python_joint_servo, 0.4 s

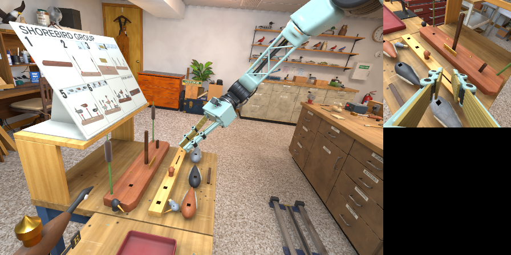R joints 45 65 77 64 57 -135, 889 -487 892, 57 50 -65, 68 -73 3, 24. Torso joints 186. Camera 780 215 1254, 12 -92 -37, -98 -17 9
arm.servo_j([0.778, 1.129, 1.340, 1.124, 0.996, -2.349])
arm.gripper.move(0.024)
torso.move(0.186)

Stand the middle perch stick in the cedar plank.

arm.servo_j([0.773, 1.194, 1.137, 0.747, 1.322, -2.416])
arm.gripper.move(0.027)
